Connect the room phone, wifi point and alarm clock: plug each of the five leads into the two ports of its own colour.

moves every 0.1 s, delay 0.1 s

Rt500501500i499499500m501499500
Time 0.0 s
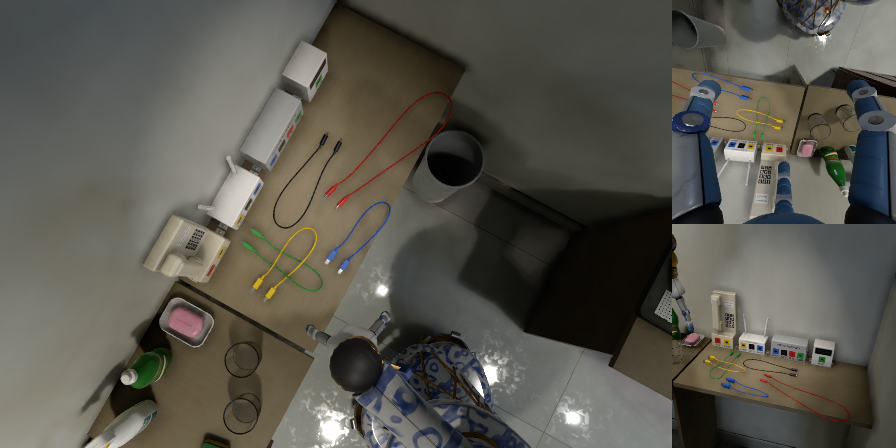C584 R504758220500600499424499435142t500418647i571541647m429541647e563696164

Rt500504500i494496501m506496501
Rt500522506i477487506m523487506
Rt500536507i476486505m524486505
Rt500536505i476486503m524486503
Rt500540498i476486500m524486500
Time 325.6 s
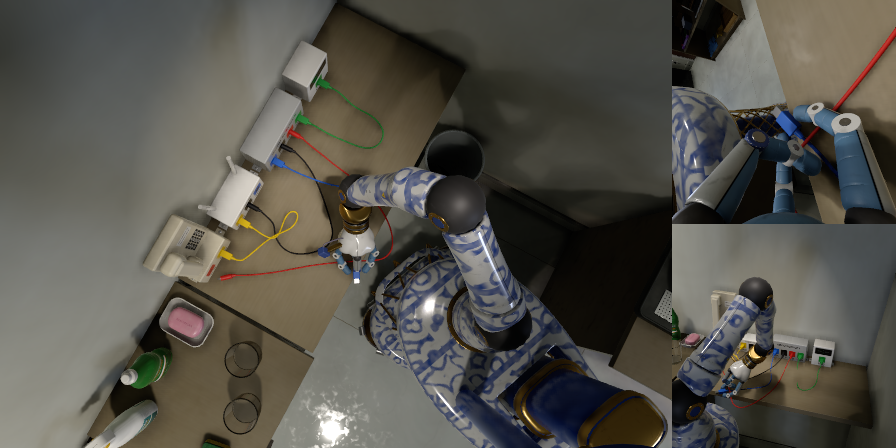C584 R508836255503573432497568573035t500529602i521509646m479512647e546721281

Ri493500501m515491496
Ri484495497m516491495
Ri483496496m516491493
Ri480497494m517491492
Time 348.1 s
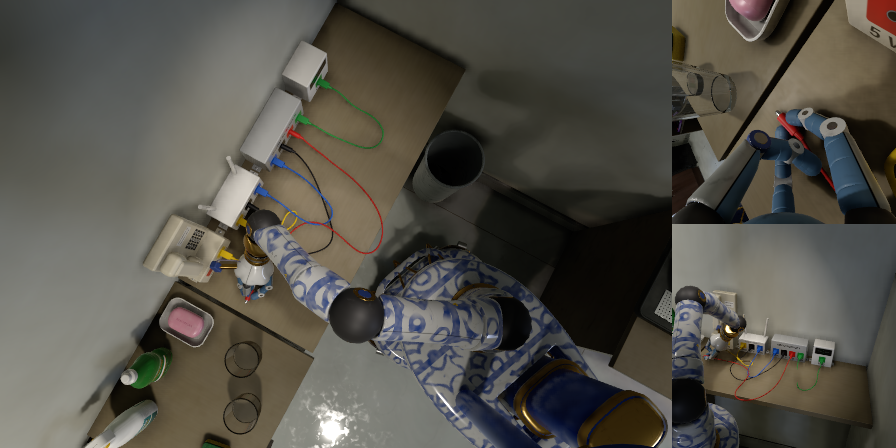C584 R442837241475577441529564571019t500529602i511503646m489503646e506740235

Ri484497492m516497492
Ri484499492
hold
hold
hold
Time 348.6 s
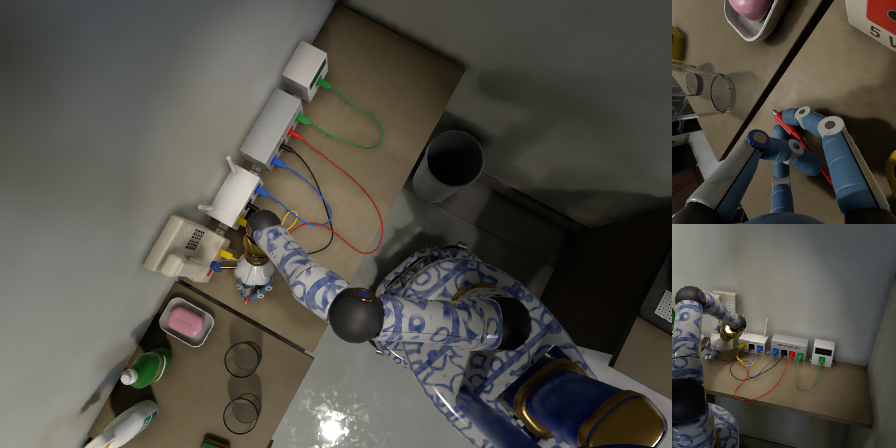C584 R442837241475577441529564571018t500529602i511500645m489501645e506740235

hold
hold
R501492499500503500500
R501484496500507500500
R503485490500516500500
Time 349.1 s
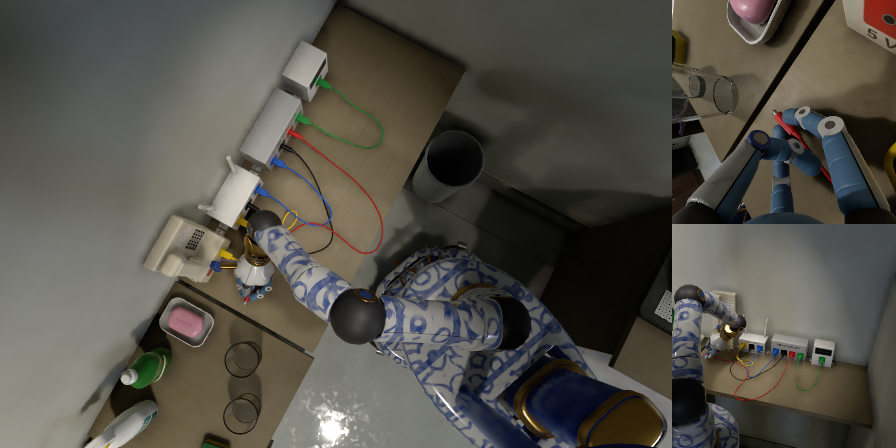C584 R442835241473577442532564570018t500529602i511500645m489501645e506739235

R504490484500525500500
R505492482500529500500
R506492482501530499500e524472471
R506493483501530499500
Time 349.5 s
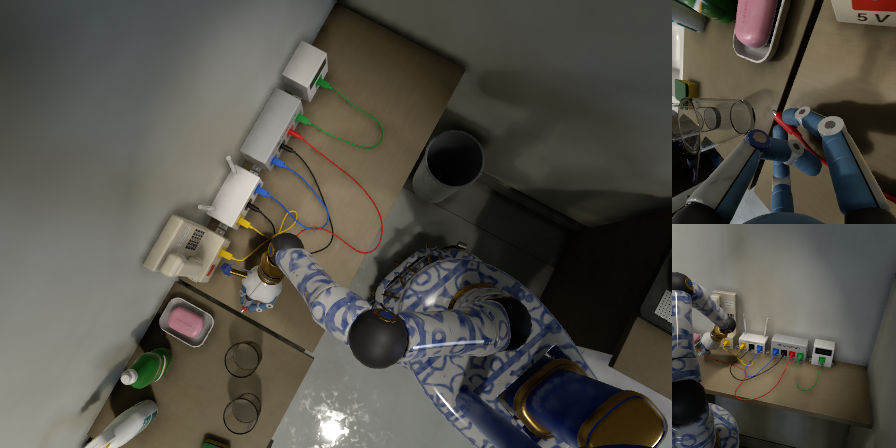C584 R443830235454577455555564554018t500529602i511500645m489501645e514726227

R505493484500530500500
R505495490500530500500
R505497495501531499500
R506498500501531499500e517493474
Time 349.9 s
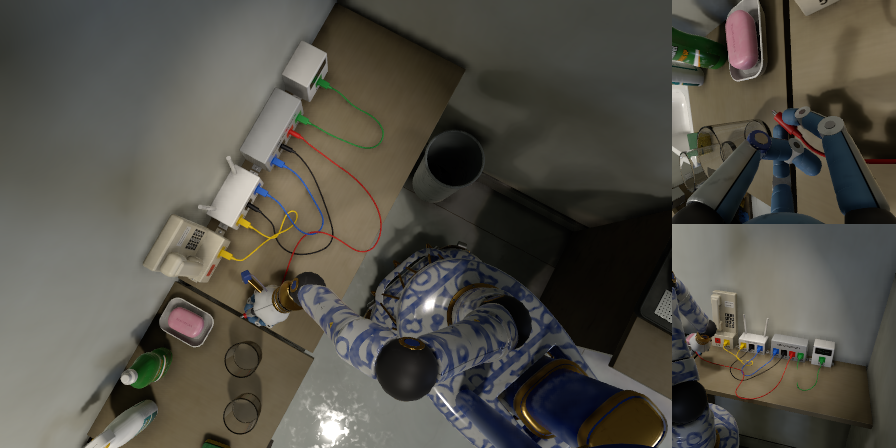C584 R445828230439577480574564523018t500529602i511500645m489501646e524717216

R506499504500530499500e513498472
R503500507500529499500
R500500509501529500500
R494500512501525500500
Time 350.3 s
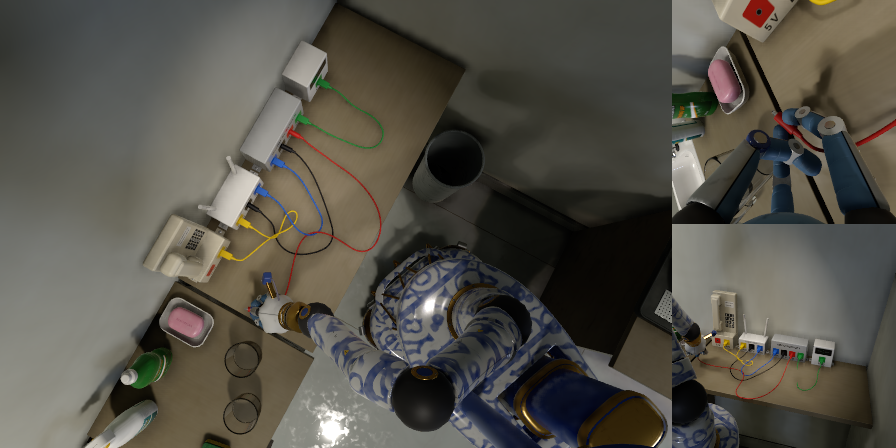C584 R448828233439578509578562488018t500529602i511500645m489502646e530715205

R487500516500520500500
R479500522500515500500
R476501523501512500500
R477501521501509500500
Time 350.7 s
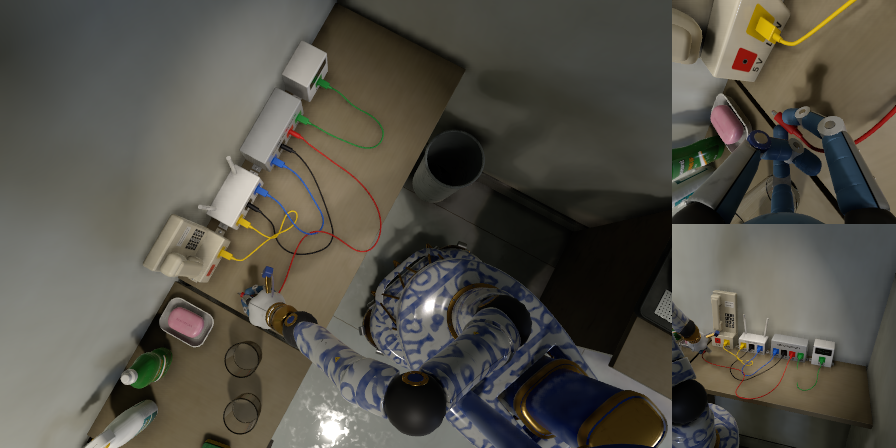C584 R442828242444579526571562467018t500529602i511500645m489502646e528718202

R478501517500506500500
R480501515
R482502511
R489501506
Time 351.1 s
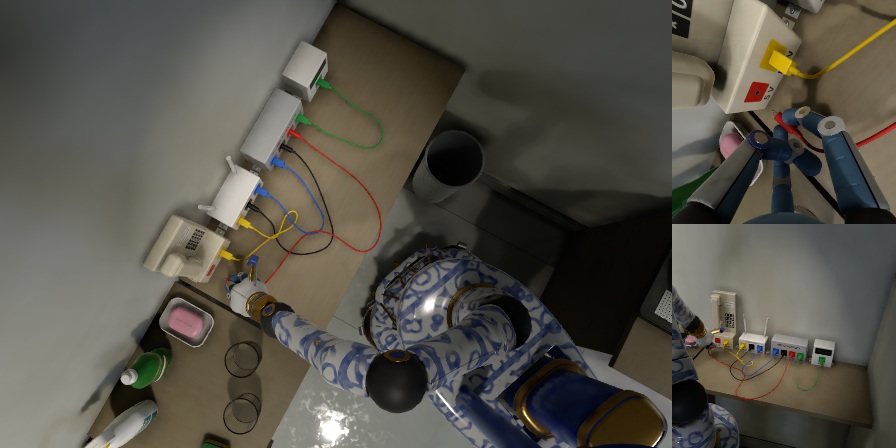C584 R432829249446579530569562462018t500529602i511500645m489502646e521722210

hold
R500499500
hold
hold
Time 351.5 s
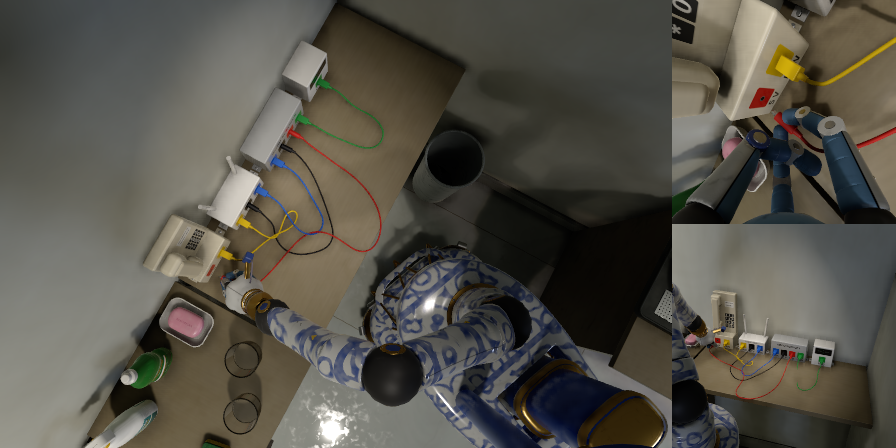C584 R431829250446579530569562462018t500529602i511500645m489502646e519723213

hold
hold
R494500504500502499500
R489500507500504498500
R489500507499504498500
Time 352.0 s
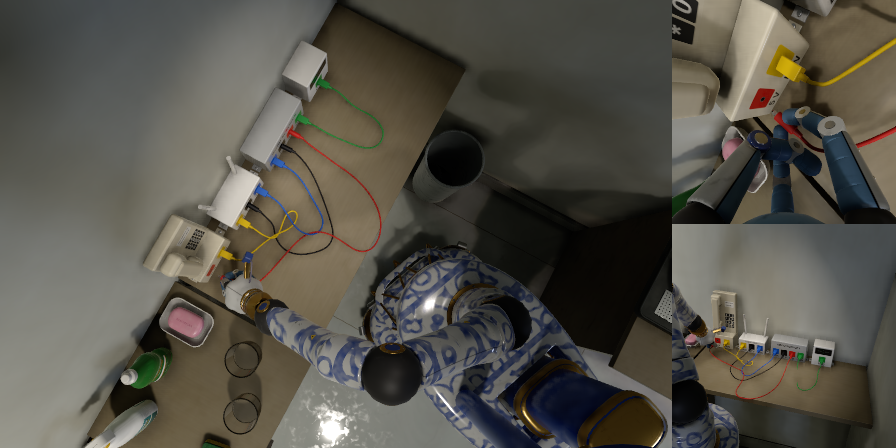C584 R430829250447579531569561461018t500529602i511500645m489502646e519723214

R491500505
R493499504500500500500
R494499503
R496499502
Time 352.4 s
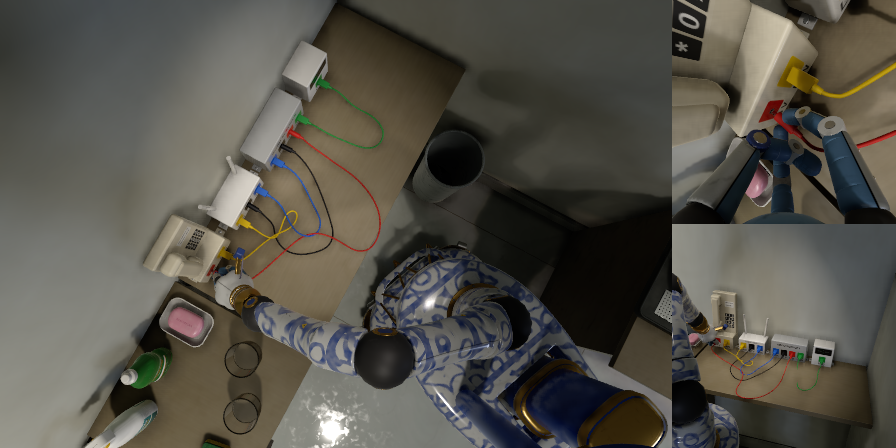C584 R426830253449580532569560458018t500529602i511500645m489502646e516725219

hold
hold
hold
R498500502500496499500
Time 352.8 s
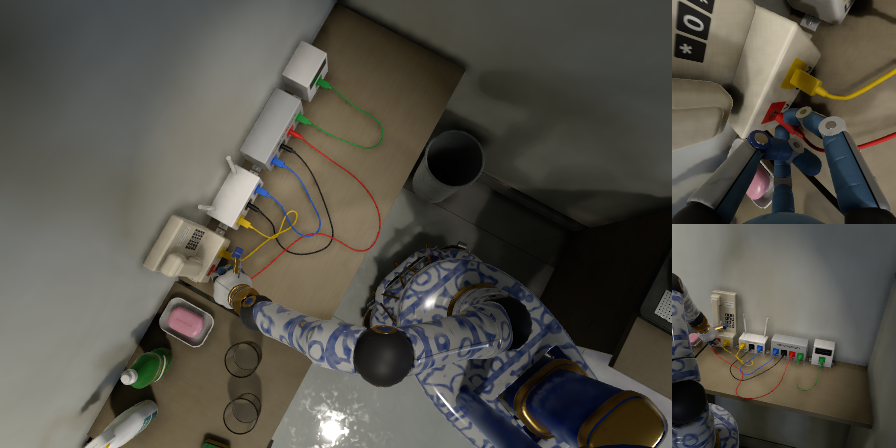C584 R425829253449580532569560459018t500529602i511501645m490503646e516725220

R498500503499492498500
R498499503498493498500
R498499502499497498500
R497500500499503498500
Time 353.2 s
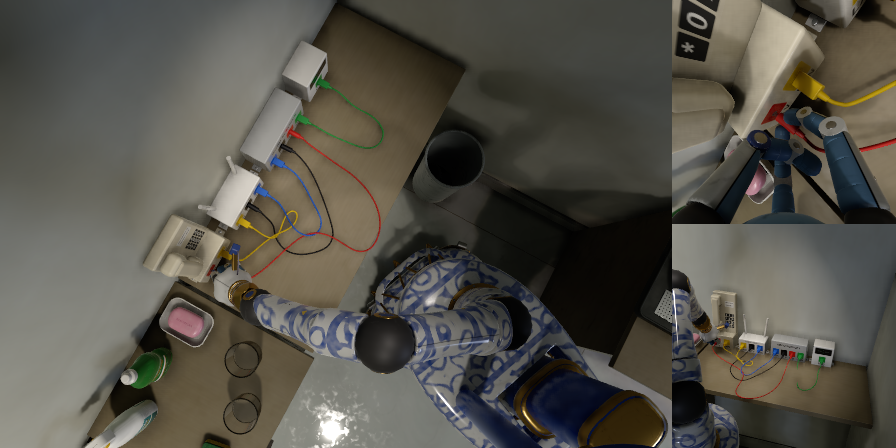C584 R425829254449582527573557463018t500529602i511502645m490504646e516724226

R496500499499509499500
R496500499499511500500
R496500499500510500500
R497500500501505501500
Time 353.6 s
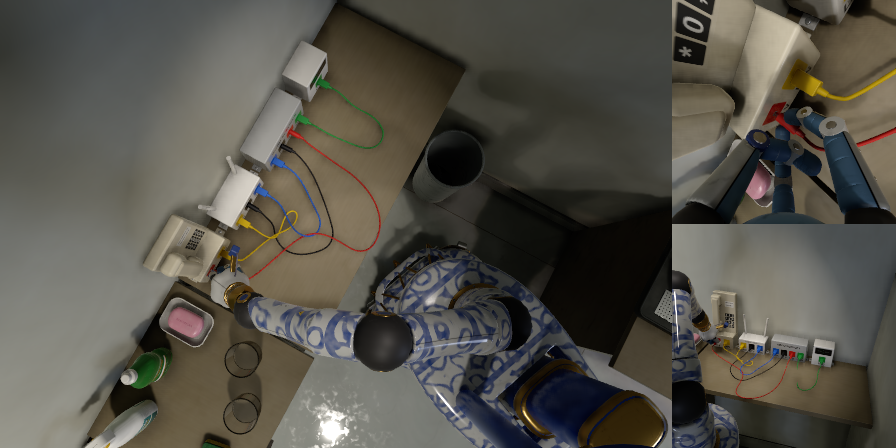C584 R424829253454583531570555455018t500529602i511502646m490504646e515725225

R498501501502498503500
R499501503501492502500
R499500504500488500500
hold
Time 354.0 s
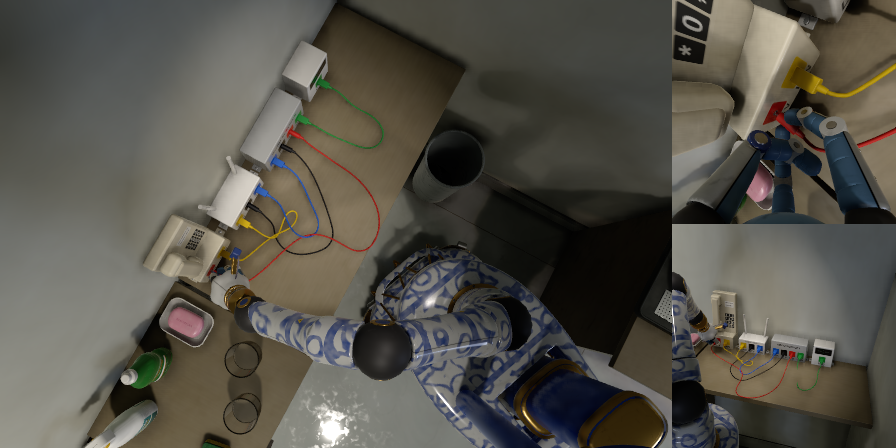C584 R424829253452582532570557457018t500529602i511503646m490504646e515725223

R498500502499499499500
R497501500499503499500
R497501500500504500500
R497500500501503501500
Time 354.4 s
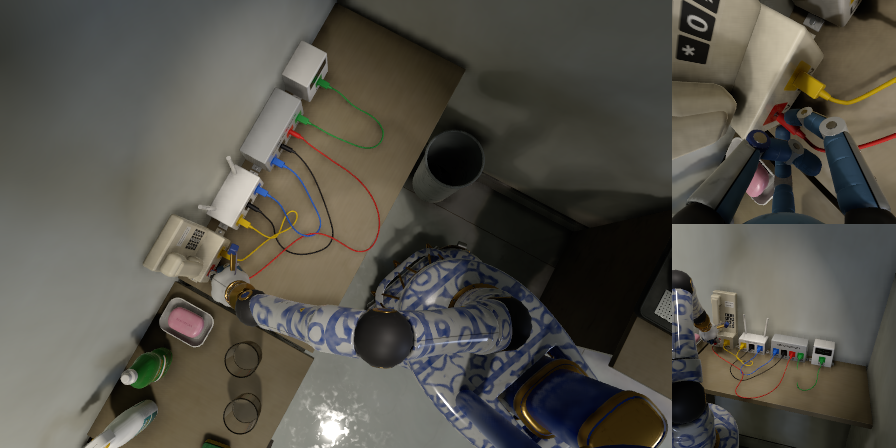C584 R424829254452583528573556460018t500529602i511503646m490504646e516724227

hold
hold
hold
R498501502500497501500
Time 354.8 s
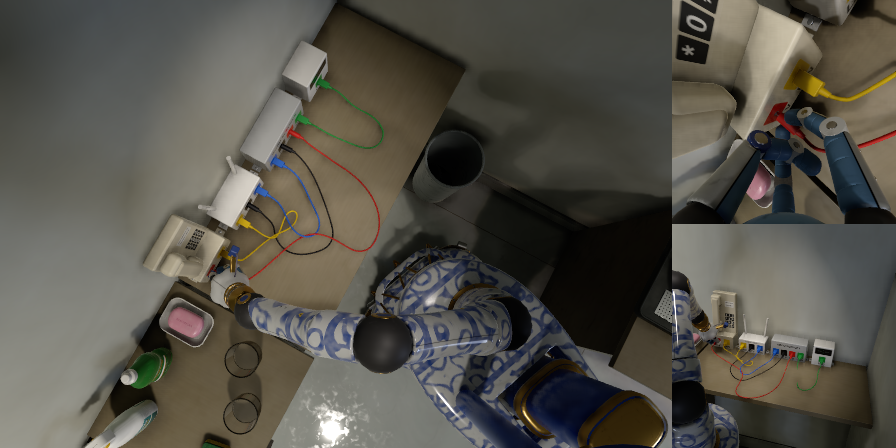C584 R424829253452582530571557458018t500529602i511503646m490504646e515725225

R499501503500494502500
R498500503500494501500
R497500502500497499500
R497500501499503498500
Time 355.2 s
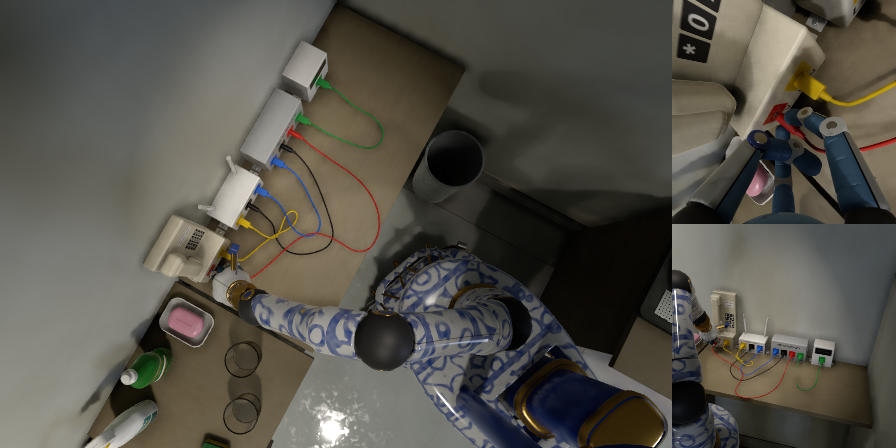C584 R424829254450582528573557462019t500529602i511503646m490504646e516724227

R496500500499507499500
R496500499500509500500
R496500499500509501500
R497501500501505502500
